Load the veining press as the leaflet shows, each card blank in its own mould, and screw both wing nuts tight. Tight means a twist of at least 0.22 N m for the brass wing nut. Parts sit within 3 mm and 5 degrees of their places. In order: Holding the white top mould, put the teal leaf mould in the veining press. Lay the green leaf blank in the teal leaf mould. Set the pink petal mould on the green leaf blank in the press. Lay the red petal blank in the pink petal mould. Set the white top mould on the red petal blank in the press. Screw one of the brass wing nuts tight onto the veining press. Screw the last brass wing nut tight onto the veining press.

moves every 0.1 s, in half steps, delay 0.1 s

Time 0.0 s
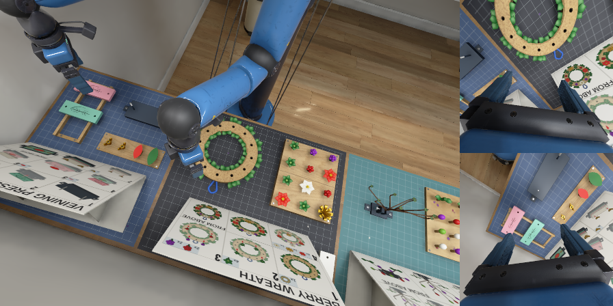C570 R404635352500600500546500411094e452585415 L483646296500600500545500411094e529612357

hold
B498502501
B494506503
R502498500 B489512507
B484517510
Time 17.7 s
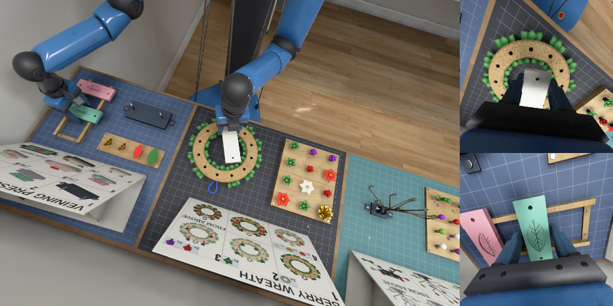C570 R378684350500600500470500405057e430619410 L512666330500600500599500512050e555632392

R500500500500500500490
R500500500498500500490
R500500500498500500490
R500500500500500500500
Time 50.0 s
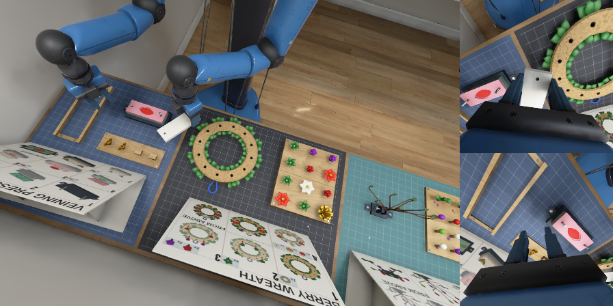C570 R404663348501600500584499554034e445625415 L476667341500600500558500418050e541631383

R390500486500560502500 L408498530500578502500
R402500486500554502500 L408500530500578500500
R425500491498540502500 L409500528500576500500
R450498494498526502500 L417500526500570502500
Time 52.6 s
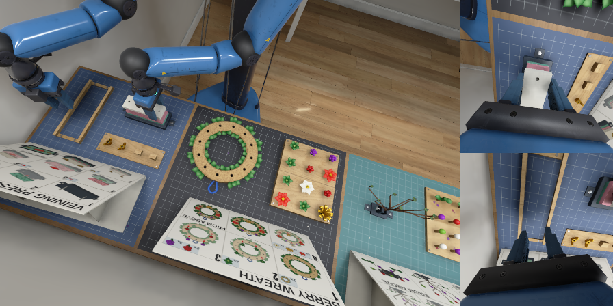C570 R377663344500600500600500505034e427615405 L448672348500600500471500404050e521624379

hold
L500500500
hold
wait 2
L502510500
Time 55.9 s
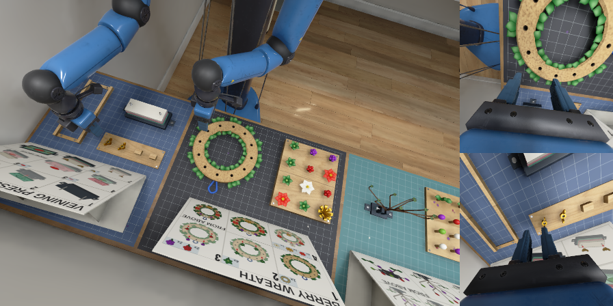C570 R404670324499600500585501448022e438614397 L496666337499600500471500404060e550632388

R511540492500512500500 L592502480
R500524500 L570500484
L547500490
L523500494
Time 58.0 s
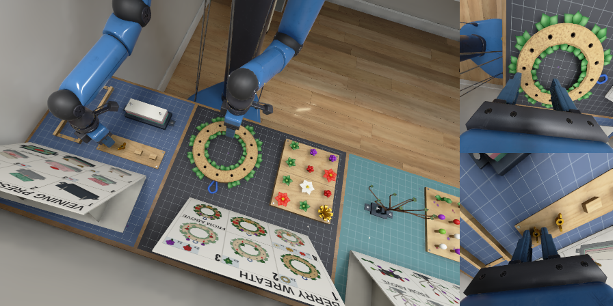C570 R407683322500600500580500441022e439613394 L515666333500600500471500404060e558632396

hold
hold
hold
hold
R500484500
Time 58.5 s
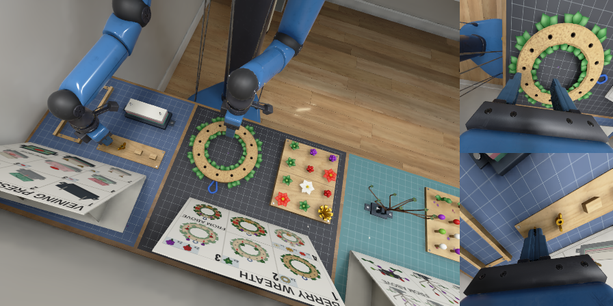C570 R407683322500600500580500441003e439613394 L515666333500600500471500404060e558632396

R500462502
R501438504
R506424513
R522434543
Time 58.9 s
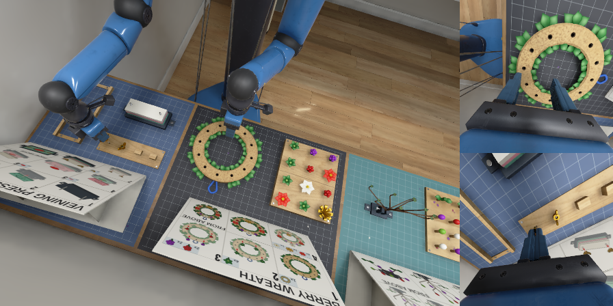C570 R407673323499600499580500441003e439614396 L515666333500600500471500404060e558632396

R539456574
R549480595
R550494603
R548502599 L500500502
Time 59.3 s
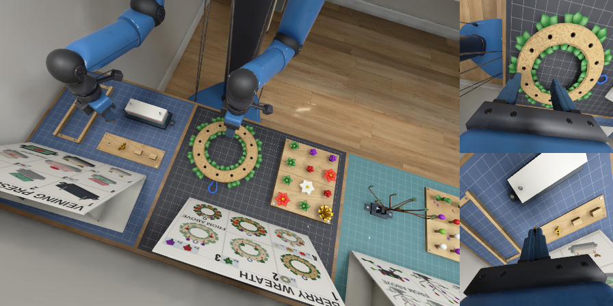C570 R415665339499600499580500441003e445623408 L515666333500600500471500404060e558632396

R543504586
R531514560
R518522533
R509516515
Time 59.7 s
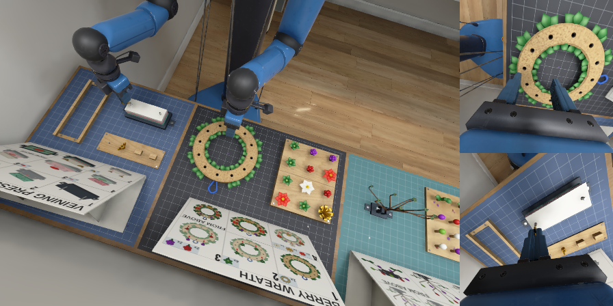C570 R423667355499600499580500440003e453629425 L515666333500600500471500404060e558632396

hold
hold
hold
hold
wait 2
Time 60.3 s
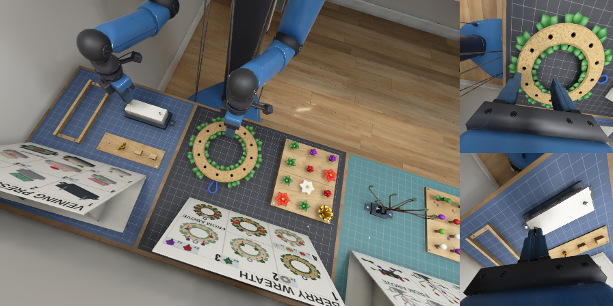C570 R424668356500600500580500440003e454630427 L515666333500600500471500404060e558632396

R500502500
R500504500502504498500
R500506500502516498500
R498506500500530500500
R498506500500536502500
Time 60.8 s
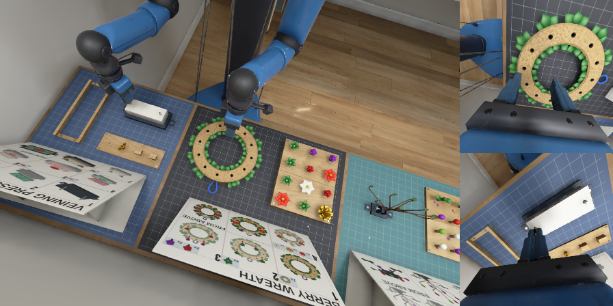C570 R424669356501600500577500436003e454630427 L515666333500600500471500404060e558632396

R500506502500536500500
R502504502500536500500
R500506500500534500500
R500506500500520500500
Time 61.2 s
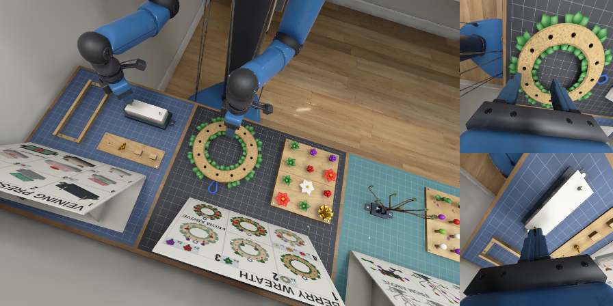C570 R424670356500600500557500418003e454630427 L515666333500600500471500404060e558632396

R500504500
R500504500
R498506500
R498504500
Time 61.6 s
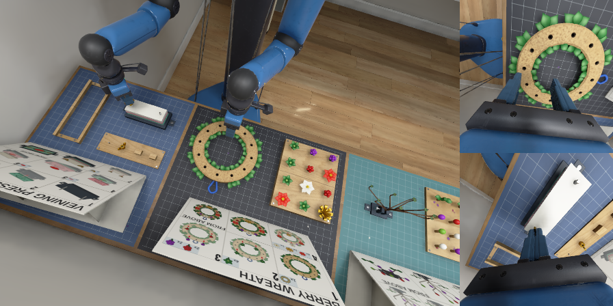C570 R424671356500600500549500413003e454630427 L515666333500600500471500404060e558632396

hold
hold
R498504500500540500500
R498504500500578500500
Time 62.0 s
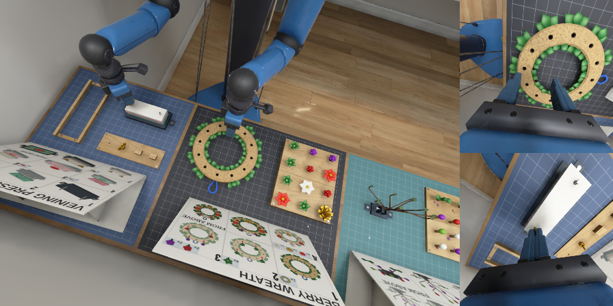C570 R424671356501600500549500413003e454630427 L515666333500600500471500404060e558632396

R498504500500590500500
R498504502500592500500
R498504502502594500500
R498504502502586500535
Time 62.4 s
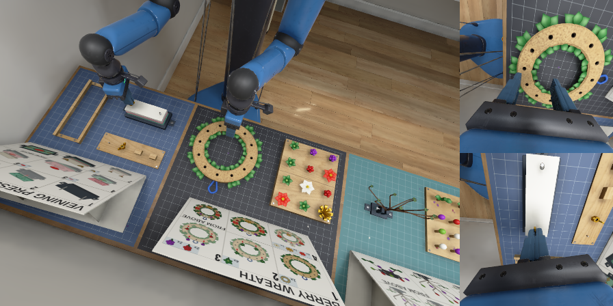C570 R424671356500600499488499401003e454630428 L515666333500600500471500404060e558632396

R498502500502554500500
R497500505500518500500
R486498523500490500500
R475498543500474500500
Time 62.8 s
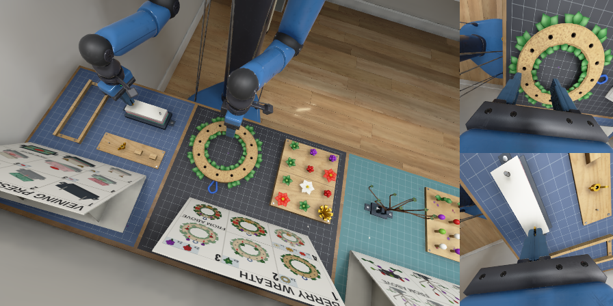C570 R423671356501600500449500414009e454630428 L515666333500600500471500404060e558632396

R483500543500468500500
R502500536500466502500
R522500523500466502500
R539500512500466500500
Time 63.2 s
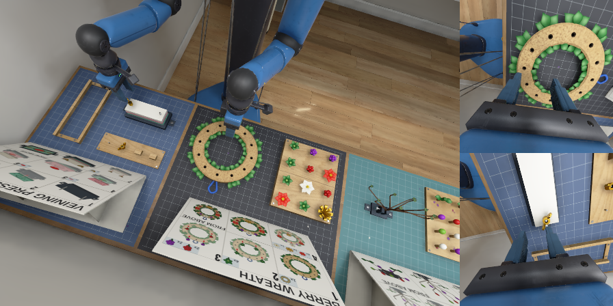C570 R420671364500600500470500405039e456631434 L515666333500600500471500404060e558632396

R544500496502466500500
R546502486502464498500
R524500474500466498500
R499498468500466498500
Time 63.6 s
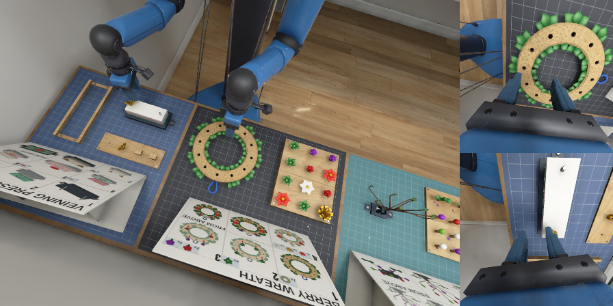C570 R428671364500600500495500400038e458632436 L515666333500600500471500404060e558632396

R474498468500466498500
R454500471500466500500
R442500484498466500500 L500500498
R441500498498468500500
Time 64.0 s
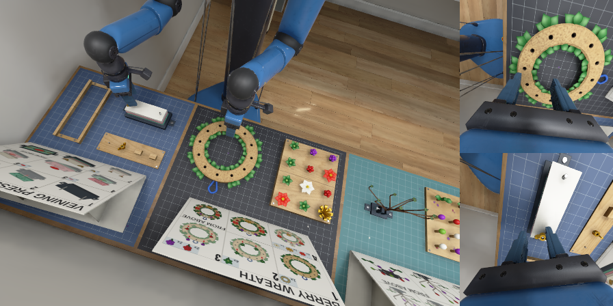C570 R425671359501600501521501402038e455631429 L515666333500600500471500404060e558632396

R460500513498468500500
R480500526500468502500
R504500536500468502500
R525500536500466500500
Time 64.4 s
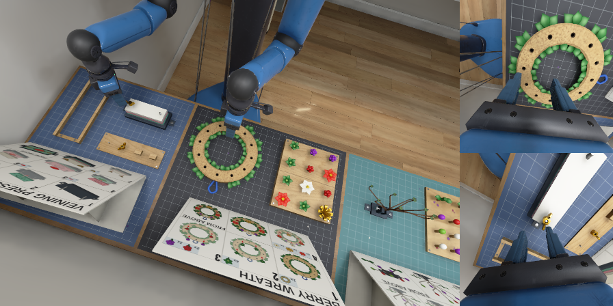C570 R415672360500600500544500410039e452630428 L515666333500600500471500404060e558632396

R537500526500466500500
R541500515502466500500
R531498493500466500500
R518500473500466500500
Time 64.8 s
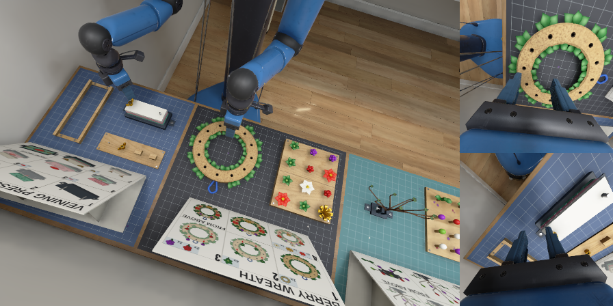C570 R421672365500600500563500422038e456632435 L515666333500600500471500404060e558632396

R500500455500466500500
R483500446500468500500
R467500449500468498500
R459500462500468500500
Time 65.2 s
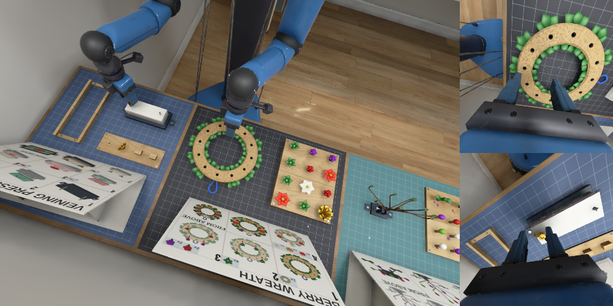C570 R422672358500600500582500443038e454630428 L515666333500600500471500404060e558632396

R463500486500466500500
R469498509498466500500
R481498532498468500500
R498500545500468500500
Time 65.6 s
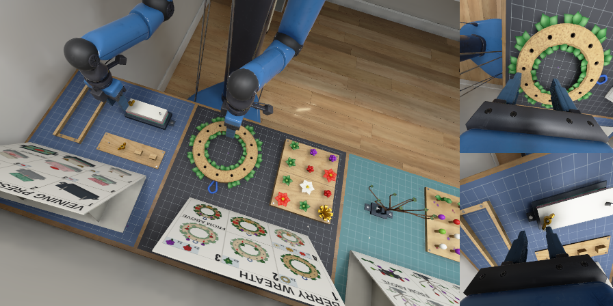C570 R415672353500600500594500467039e450629423 L515666333500600500471500404060e558632396

R511500543500468500500
R522502535500466500500
R530500511500466500500
R532500486500468500500
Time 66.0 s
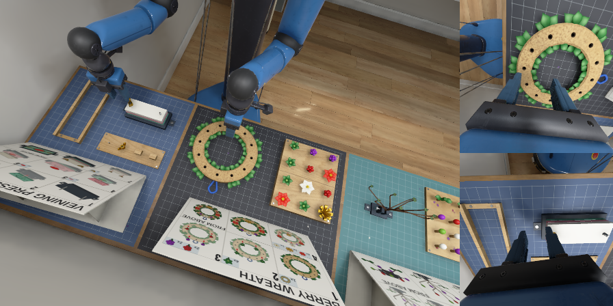C570 R416672362500600499600499491038e453631430 L515666333500600500471500404060e558632396

R528500465502466500500
R521500448502466500500
R508498440498466500500
R495498446498468500500
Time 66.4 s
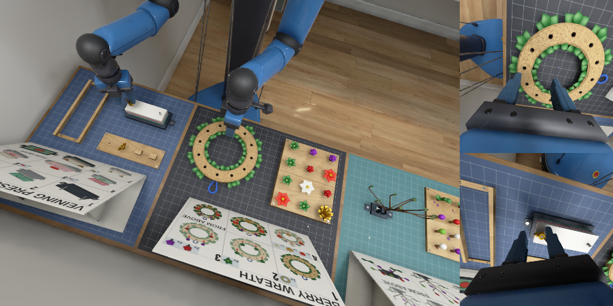C570 R421672356500600501599500516038e453630426 L515666333500600500471500404060e558632396

R480500467500468500500
R470500489500468500500
R466500512498468500500
R469500532498466500500
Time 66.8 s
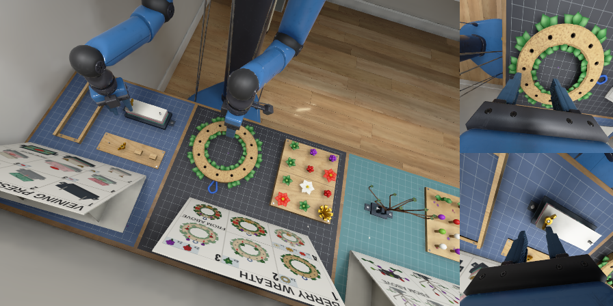C570 R418672348500600501591500540038e450628419 L515666333500600500471500404060e558632396

R481500542500466500500
R497500541500468500500
R519500525500468500500
R534500508500466500500
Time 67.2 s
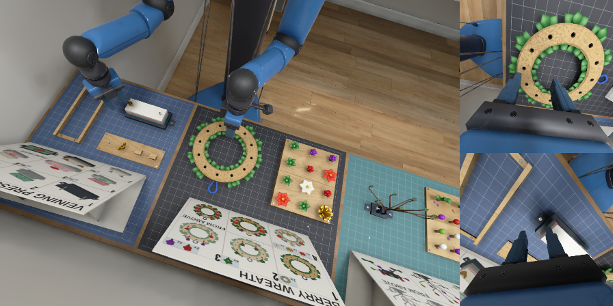C570 R414672355500600500578500562038e451629425 L515666333500600500471500404060e558632396

R547502490502466500500
R549500479502470500500
R533498490500480500500
R510500510
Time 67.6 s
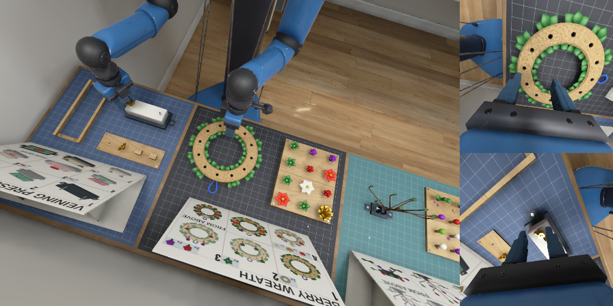C570 R422672355500600500561500579038e453630426 L515666333500600500471500404060e558632396

hold
R499500504
hold
R500500502500500500462
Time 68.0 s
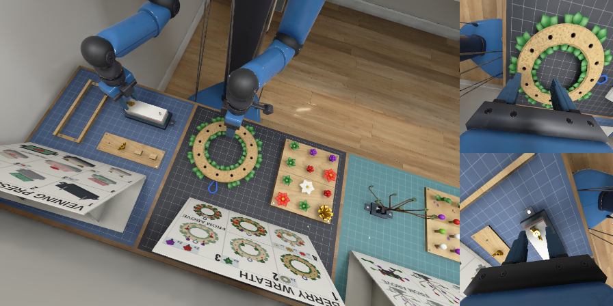C570 R424672356500600500558500581038e454630427 L515666333500600500471500404060e558632396

hold
R500498500
hold
hold
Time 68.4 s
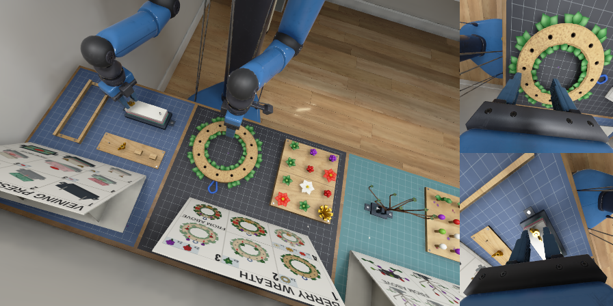C570 R424672356500600500558500581021e454630428 L515666333500600500471500404060e558632396

R500500500
hold
hold
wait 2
R500500500500546500505
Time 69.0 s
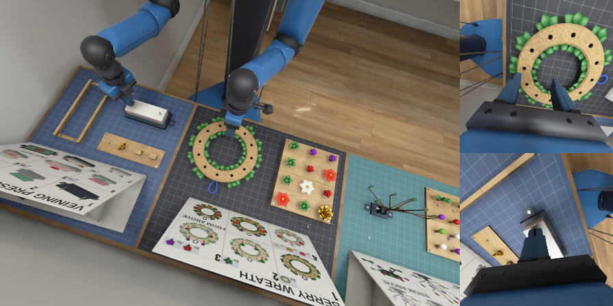C570 R424672356500600500558500581003e454630428 L515666333500600500471500404060e558632396

R500500500500592500500
R500500500500606500500
R500500500500606500500
R500500500500608500500
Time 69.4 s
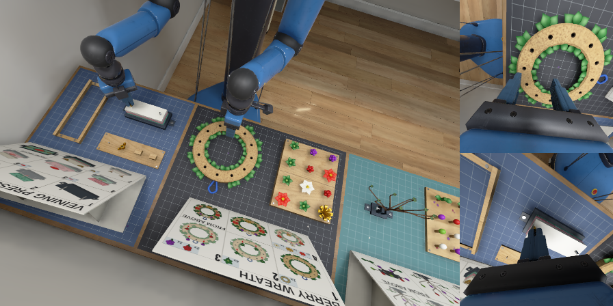C570 R424672356500600500595500530003e454630428 L515666333500600500471500404060e558632396

R500500500500608500500
R500500500500608500500
R500500500500608500500
R500500500500608500500
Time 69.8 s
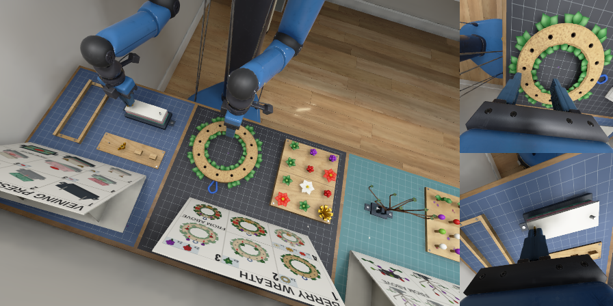C570 R424672356500600500587500451003e454630428 L515666333500600500471500404060e558632396

R500500500500604500500
R500500500500594498500
R500500500500582498500
R500500500500576500500
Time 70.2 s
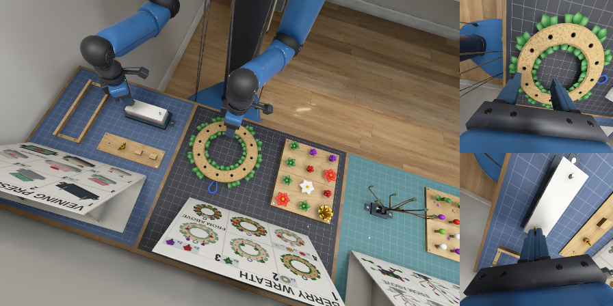C570 R424672356500600500531500405003e454630428 L515666333500600500471500404060e558632396

R500500500502574500500
R500500500500574500500
R500500500500570500500
R500500500500544500505
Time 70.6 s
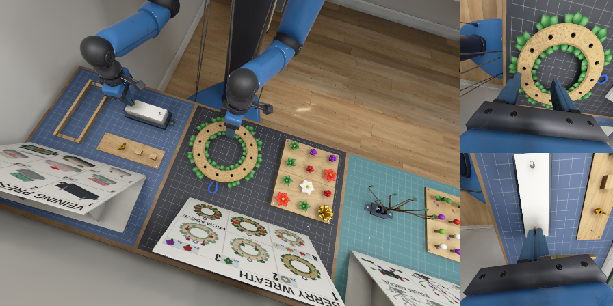C570 R424672356500600500478500403004e454630428 L515666333500600500471500404060e558632396

R500500500500518500505
hold
hold
hold
hold
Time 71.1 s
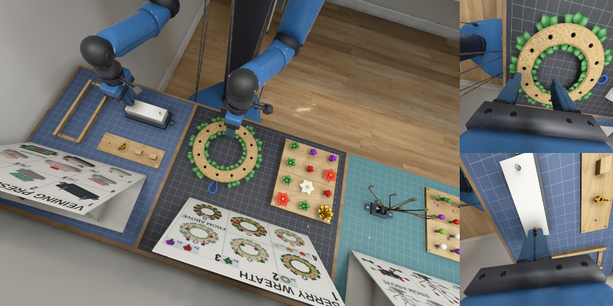C570 R424672356500600500466500406005e454630428 L515666333500600500471500404060e558632396

hold
R500500500500502500525
hold
hold
hold
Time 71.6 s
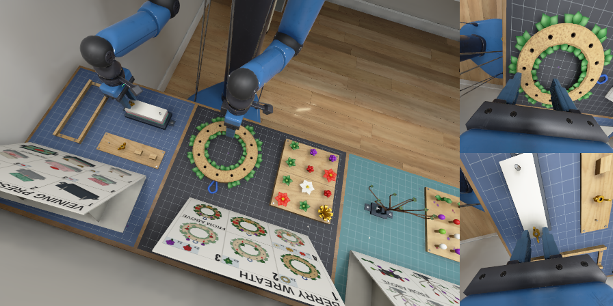C570 R424672356500600500465500406030e454630428 L515666333500600500471500404060e558632396

hold
hold
R500484488500498500492
R497470472500490500500
R493474446500462500500
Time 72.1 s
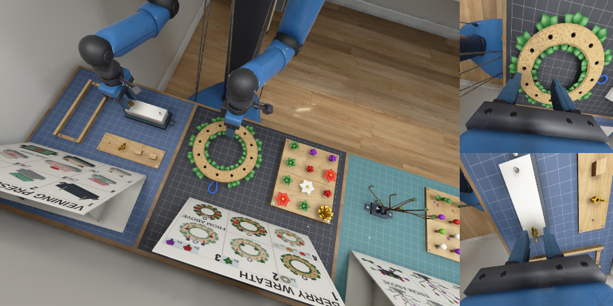C570 R423670354500600500466500406030e454630427 L515666333500600500471500404060e558632396

R489488427500432500500
R490496417500420500500
R490498417498418500500
R490498417498418500500
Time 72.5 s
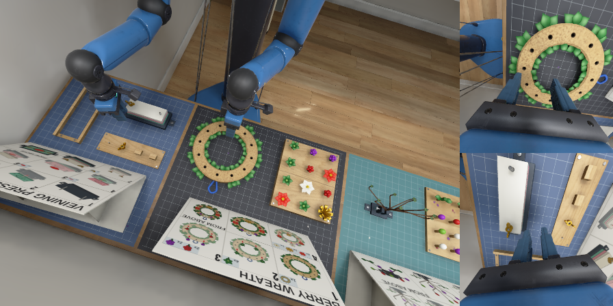C570 R421668338500600501515501401022e449625413 L515666333500600500471500404060e558632396

R488502421500420500500
R490518429500420500500
R492536441498424498500
R496544464498450498500
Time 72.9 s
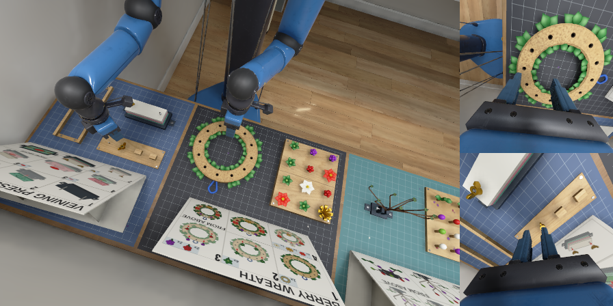C570 R419671322500600501569501428022e445617398 L515666333500600500471500404060e558632396

R500540486498480500500
R500524500498494502500
hold
R500500502
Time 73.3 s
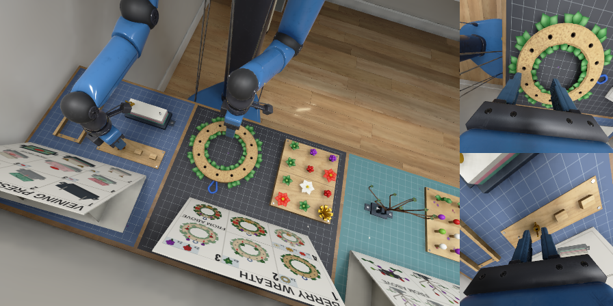C570 R419678318500600501580500441022e444613393 L515666333500600500471500404060e558632396

hold
hold
hold
hold
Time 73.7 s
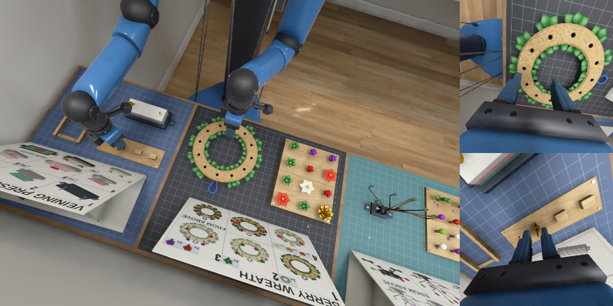C570 R419678318500600500580500441022e444614394 L515666333500600500471500404060e558632396

hold
R500512500
R502524500
R502526500
R500520500
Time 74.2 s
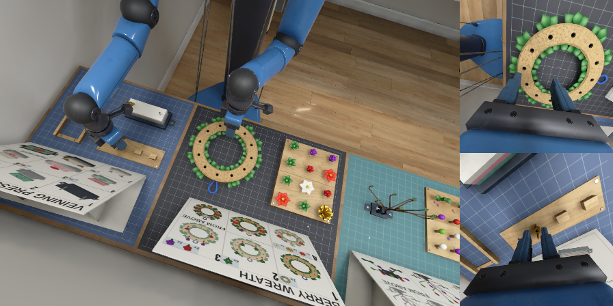C570 R419680318500600500580500440022e444613393 L515666333500600500471500404060e558632396

R500512500
hold
hold
R500498500500500500478
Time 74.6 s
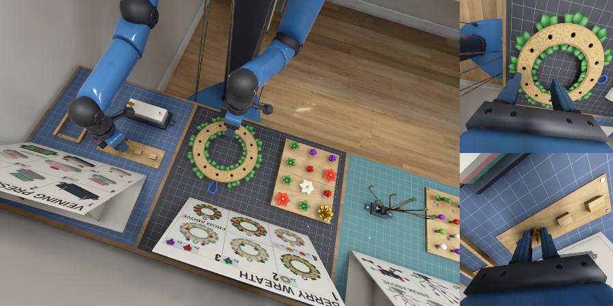C570 R419683318500600500580500440022e444613393 L515666333500600500471500404060e558632396

hold
hold
hold
hold
hold
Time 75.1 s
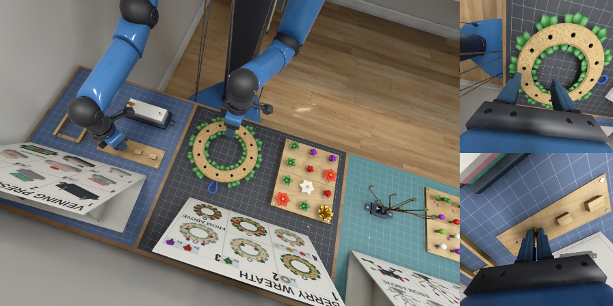C570 R419683318500600500580500440004e444613393 L515666333500600500471500404060e558632396

hold
hold
R500484500
R500466500
R500446502
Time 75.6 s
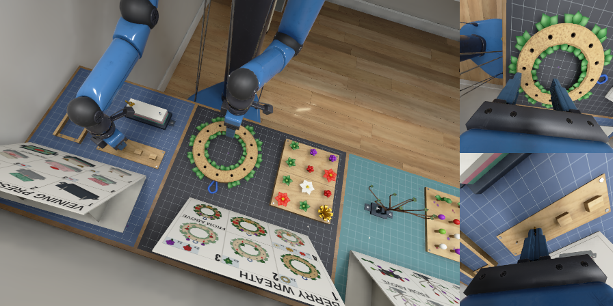C570 R419682318500600500580500440003e444613393 L515666333500600500471500404060e558632396

R505434507
R526434524
R550446544
R565470562
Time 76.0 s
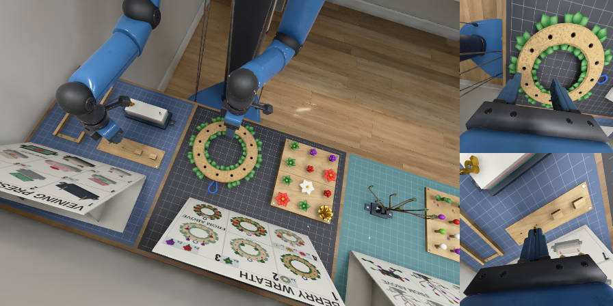C570 R421669320500600500580500440003e446616396 L515666333500600500471500404060e558632396

R575490570
R578500574
R578502574
R570504567
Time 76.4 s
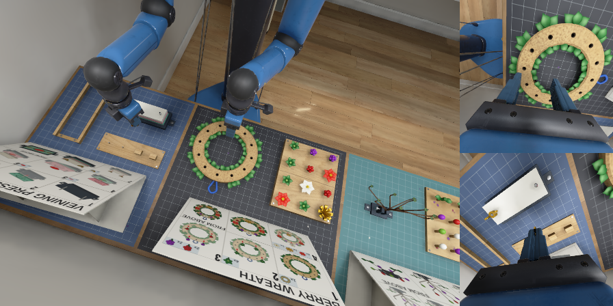C570 R436665335499600500580500440003e454625410 L515666333500600500471500404060e558632396

R561506559
R543514539
R524522520
R510516508
